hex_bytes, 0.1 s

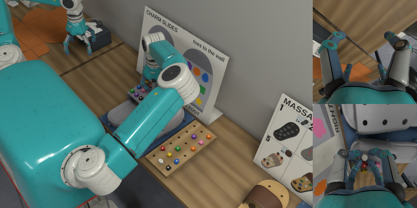R -15 984 1009, 0 100 0, -100 0 6, 24, tips 0 -19 122, 19 0 123, 0 19 123, -19 0 123. L -310 918 1189, -1 100 0, 67 0 -75, 109, tips 0 61 123, 61 0 123, 0 -61 123, -61 0 123. Base. Camera 1075, -1 73 69, 100 1 0

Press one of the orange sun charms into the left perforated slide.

80E7F37B8800800800CC0800800800800800800800800800800800800800800800800800800244800800800800800800800800800800800800800800800
